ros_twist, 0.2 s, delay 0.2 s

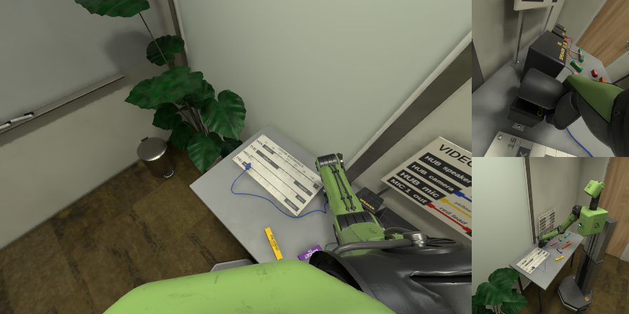R 363 -458 37, 12 -4 -99, -88 -47 -8, 11, tips 9 34 123, 18 59 124, 5 60 125, -10 43 56. Base. Head -9 57. Camera 118 -11 845, 53 -8 -84, -15 -99 0

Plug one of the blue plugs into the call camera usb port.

twist: {linear: {x: -0.016, y: 0.010, z: 0.000}, angular: {x: 0.01, y: -0.01, z: 0.13}}
gripper: {position: 0.000}
thumb: {thumb_x: 0.000, thumb_y: 0.000, thumb_z: 0.000}
index: {index_x: 0.000, index_y: 0.000, index_z: 0.000}
middle: {middle_x: 0.000, middle_y: 0.000, middle_z: 0.000}
ring: {ring_x: 0.000, ring_y: 0.000, ring_z: 0.000}
cmd_vel: {linear: {x: 0.000, y: 0.000}, angular: {z: 0.00}}
head: {pan: 0.00, tilt: 0.00}
